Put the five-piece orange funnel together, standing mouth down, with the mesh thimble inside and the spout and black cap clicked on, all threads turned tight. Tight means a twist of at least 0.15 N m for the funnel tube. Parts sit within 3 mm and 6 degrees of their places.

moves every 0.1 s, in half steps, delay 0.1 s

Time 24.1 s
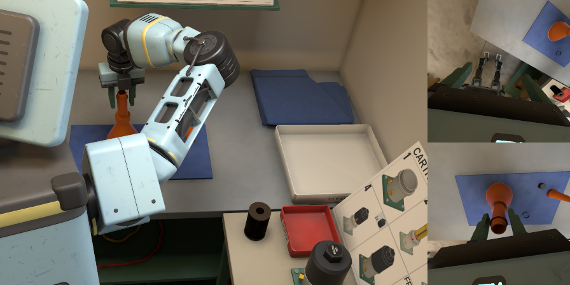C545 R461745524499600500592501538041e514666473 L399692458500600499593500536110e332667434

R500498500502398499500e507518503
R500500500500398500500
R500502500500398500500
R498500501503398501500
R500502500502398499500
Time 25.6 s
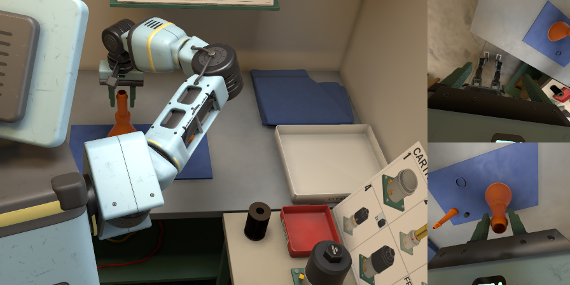C545 R462745524500600500400500494041e518673474 L399692458500600499593500536110e333667434

R500500500500442500500
hold
R500500500500496500500
R500500500500500500479
hold
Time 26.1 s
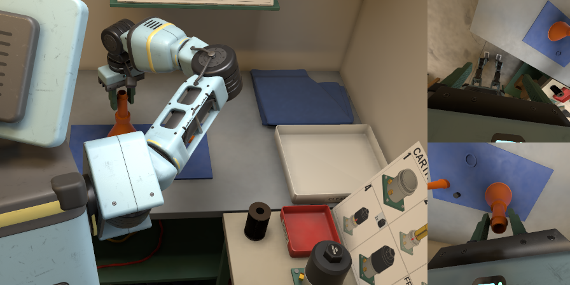C545 R461745524500600500419500441041e518674474 L399692458500600499593500536110e332667434

hold
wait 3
R500506500
R500512500500508500500
R500512500500546500500e499510503
R500514500498586501500
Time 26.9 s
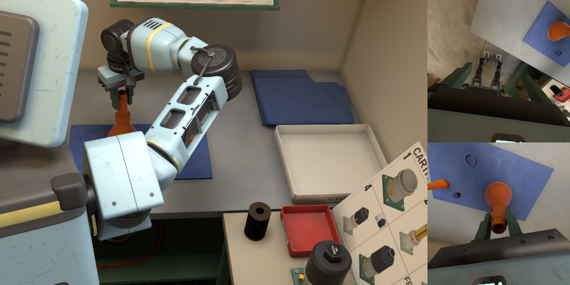C545 R461745524500600500417500444031e517674474 L399692458500600499593500536110e332667434

R502514499498604501500
R502514499497608499500
R500514500497610499500
R500514500497610499500
R500514500497610499500e498498501
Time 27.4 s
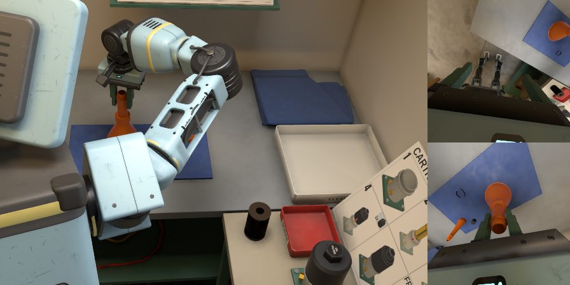C545 R461745524500600501405499532031e517672474 L399692458500600499593500536110e332667434

R500514500497610499500e498502501
R500514500497610499500e497498502
R500514500497610499500e497498502
R500514500497610499500
R500514500497610499500
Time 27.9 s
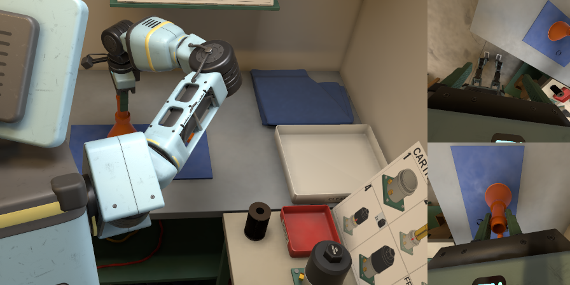C545 R461745524500600501478499598031e517671474 L399692458500600499593500536110e332667434

R500514500497610499500
R500514500497610499500
R500514500497610499500
R500514500498610501500
R500514500498610501500
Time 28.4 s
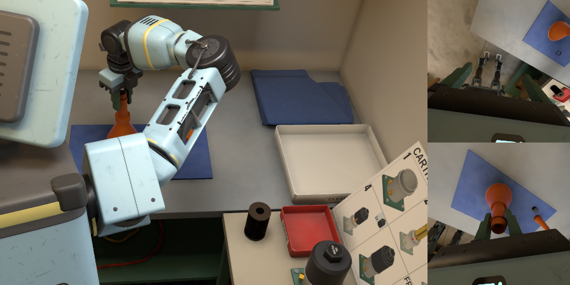C545 R461745524500600501572500569031e515667474 L399692458500600499593500536110e332667434

R500514500497610499500e494496502
R501514502497610499500
R501514502498610501500
R501514502498610501500
R501514502498610501500
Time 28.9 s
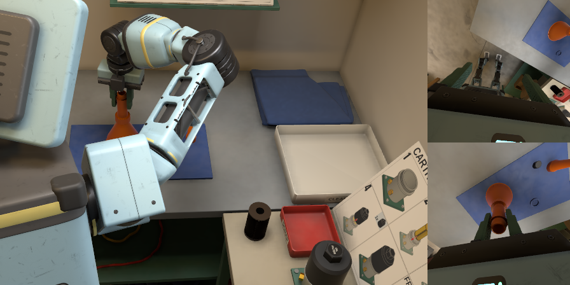C545 R461746524500600501599500484031e513664473 L399692458500600499593500536110e332667434

R501514502497612499500
R503514501497612499500
R503512501498610501500
R503512501498610501500
R503512501497610499500
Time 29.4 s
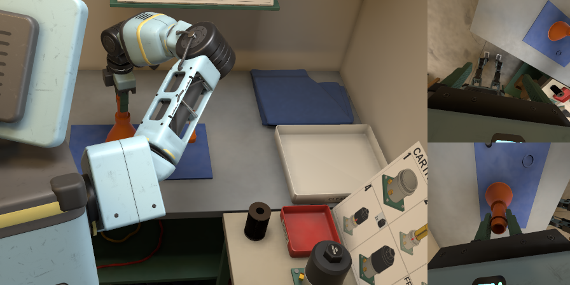C545 R461746524500600501527501404031e510660473 L399692458500600499593500536110e332667434

R503512501497602499500
R503512501497564499500e492498503
R503512501497524499500
hold
hold
